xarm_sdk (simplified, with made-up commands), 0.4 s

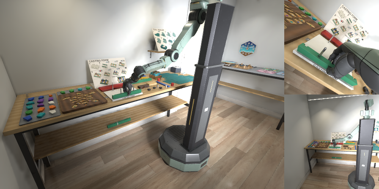R 197 630 42, 12 2 -99, 99 5 13, 19, tips 20 36 148, 31 74 150, 8 74 150, -14 51 67. Base. Camera -779 1112 488, 77 -50 -39, -54 -84 1
arm.set_servo_cartesian([197.1, 630.1, 42.2, 172.8, -0.6, 93.0])
arm.set_gripper_position(141)
arm.move_thumb(19.8, 35.7, 148.4)
arm.move_index(30.5, 74.0, 150.2)
arm.move_middle(7.7, 73.9, 149.7)
arm.move_ring(-14.2, 51.4, 67.4)
base.move(0.0, 0.0, 0.0)

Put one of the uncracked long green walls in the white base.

arm.set_servo_cartesian([196.6, 630.2, 48.9, 172.8, -0.5, 93.1])
arm.set_gripper_position(259)
arm.move_thumb(19.7, 26.8, 148.3)
arm.move_index(30.1, 83.7, 150.2)
arm.move_middle(7.7, 84.0, 149.8)
arm.move_ring(-14.2, 50.4, 71.9)
